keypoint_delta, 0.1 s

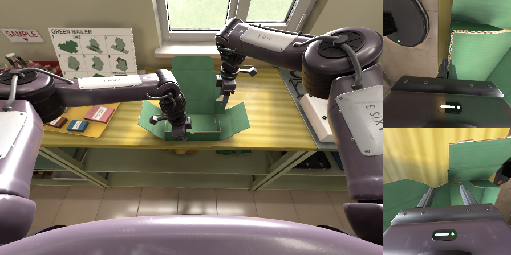R 142 495 512, -1 100 0, 0 0 -100, 64. L -30 572 355, 16 99 0, 1 0 100, 3. Base. Head 0 54. Camera 1467, 0 82 58, 100 0 0

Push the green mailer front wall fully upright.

R499525500499501500499500500 L499503500501500494501499503 B500500500
